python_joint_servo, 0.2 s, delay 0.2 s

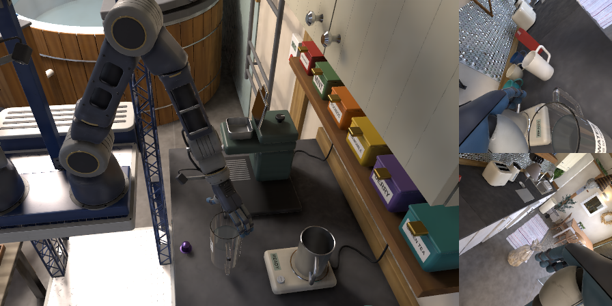R joints -36 -9 7 92 -25 70 46, 517 83 1471, 0 0 -100, 100 0 0, 81, tips 13 -10 103, 18 89 104, 3 90 105, -11 90 102. L joints 85 20 7 141 107 25 -151, 353 473 1068, 0 0 -100, -85 -53 0, 81, tips 13 31 89, 18 -110 90, 3 -111 91, -11 -111 88. Torso joints 682. Camera 936 361 1851, -72 14 -68, 15 99 4
right.servo_j([-0.626, -0.158, 0.121, 1.604, -0.431, 1.226, 0.800])
right.gripper.move(0.081)
right.move_thumb(0.013, -0.010, 0.103)
right.move_index(0.018, 0.089, 0.104)
right.move_middle(0.003, 0.090, 0.105)
right.move_ring(-0.011, 0.090, 0.102)
left.servo_j([1.487, 0.357, 0.114, 2.460, 1.872, 0.443, -2.632])
left.gripper.move(0.081)
left.move_thumb(0.013, 0.031, 0.089)
left.move_index(0.018, -0.110, 0.090)
left.move_middle(0.003, -0.111, 0.091)
left.move_ring(-0.011, -0.111, 0.088)
torso.move(0.682)

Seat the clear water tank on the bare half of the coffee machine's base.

left.servo_j([1.454, 0.413, 0.085, 2.459, 1.981, 0.467, -2.748])
left.move_thumb(0.012, 0.019, 0.099)
left.move_index(0.018, -0.095, 0.101)
left.move_middle(0.003, -0.098, 0.101)
left.move_ring(-0.011, -0.097, 0.098)
